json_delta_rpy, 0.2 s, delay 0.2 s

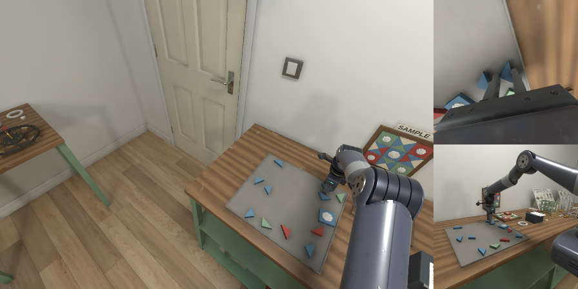R 700 141 26, 7 -3 -100, 100 -4 7, 27. Base. Camera 5 207 771, 55 46 -70, 65 -76 0

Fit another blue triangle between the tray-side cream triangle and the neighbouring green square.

{"arm": {"position": {"x": 0.9, "y": -3.2, "z": 14.2}, "grip": 0.20}}
